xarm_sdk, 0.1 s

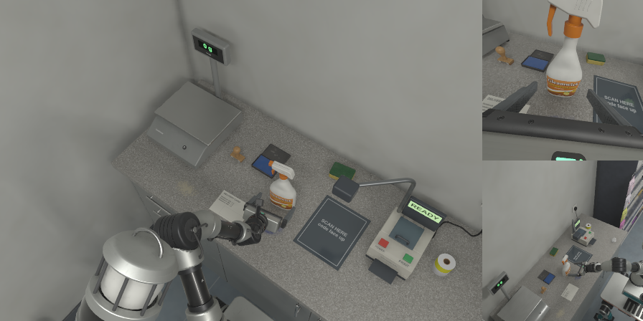R 572 206 102, 79 14 -59, 17 -98 0, 128. Camera -57 -220 1566, 40 37 -84, 61 -79 -6
arm.set_servo_cartesian([571.8, 206.4, 102.0, -179.8, -53.7, 9.8])
arm.set_gripper_position(850)

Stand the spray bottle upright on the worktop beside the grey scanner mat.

arm.set_servo_cartesian([613.7, 214.1, 83.8, -179.8, -53.7, 10.3])
